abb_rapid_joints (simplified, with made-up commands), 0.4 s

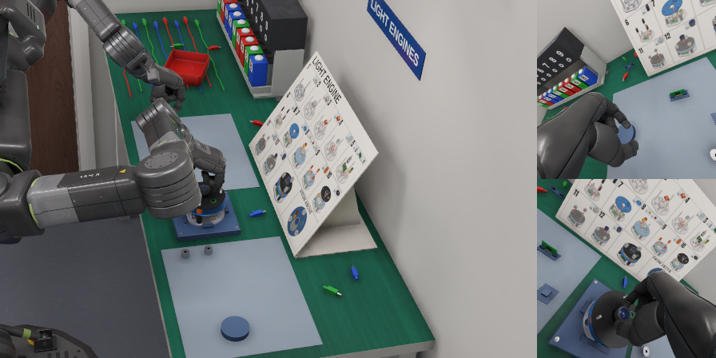R joints 120 23 -105 116 66 -77 97, 482 -24 87, 0 0 -100, 100 1 0, 10, tips 15 28 124, 15 62 125, 6 44 72, -10 40 64, -21 39 57. L joints 141 58 -123 134 70 -80 96, 442 246 111, 0 0 -100, -94 -35 0, 11, tips 15 -28 124, 15 -66 125, 6 -43 74, -10 -40 66, -21 -39 59. Torso joints 179. Base. Camera 163 -1469 1246, 24 76 -60, 97 -25 8
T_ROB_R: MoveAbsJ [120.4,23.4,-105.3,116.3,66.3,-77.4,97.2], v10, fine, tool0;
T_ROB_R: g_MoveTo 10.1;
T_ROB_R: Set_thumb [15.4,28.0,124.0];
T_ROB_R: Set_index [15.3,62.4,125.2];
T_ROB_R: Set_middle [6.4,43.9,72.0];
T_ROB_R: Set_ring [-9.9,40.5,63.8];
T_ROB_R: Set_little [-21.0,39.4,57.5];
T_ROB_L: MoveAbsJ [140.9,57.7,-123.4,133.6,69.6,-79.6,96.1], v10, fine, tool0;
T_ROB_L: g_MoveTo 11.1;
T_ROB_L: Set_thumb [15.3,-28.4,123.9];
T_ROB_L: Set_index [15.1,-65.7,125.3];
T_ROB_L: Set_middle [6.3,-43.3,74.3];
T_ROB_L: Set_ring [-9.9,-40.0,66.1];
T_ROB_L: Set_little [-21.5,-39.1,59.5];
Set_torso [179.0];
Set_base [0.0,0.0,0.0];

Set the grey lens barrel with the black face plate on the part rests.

T_ROB_R: MoveAbsJ [121.5,23.6,-104.1,116.1,68.1,-78.2,96.1], v30, fine, tool0;
T_ROB_R: g_MoveTo 0.0;
T_ROB_R: Set_thumb [16.2,39.0,121.2];
T_ROB_R: Set_index [17.2,52.2,122.4];
T_ROB_R: Set_middle [6.4,44.0,67.6];
T_ROB_R: Set_ring [-9.8,40.4,59.2];
T_ROB_R: Set_little [-20.7,39.4,54.1];
T_ROB_L: Set_thumb [15.4,-28.2,124.0];
T_ROB_L: Set_index [14.8,-65.2,125.2];
T_ROB_L: Set_middle [6.2,-43.3,73.9];
T_ROB_L: Set_ring [-9.9,-40.0,65.9];
T_ROB_L: Set_little [-21.0,-39.1,59.3];
Set_base [0.0,-0.1,0.0];
